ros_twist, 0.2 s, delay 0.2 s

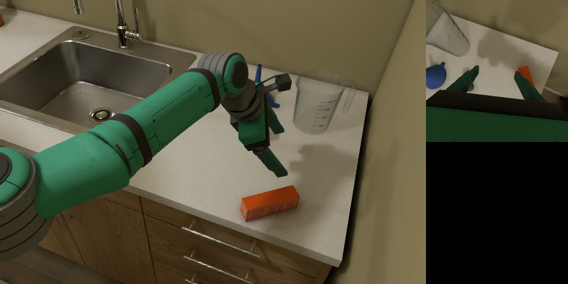R 742 491 94, 41 35 -84, 34 -92 -21, 104. Camera 808 -103 678, -26 67 -70, 92 38 2

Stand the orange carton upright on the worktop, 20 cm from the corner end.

twist: {linear: {x: -0.013, y: -0.083, z: 0.013}, angular: {x: 0.92, y: 0.60, z: -1.54}}
gripper: {position: 0.086}
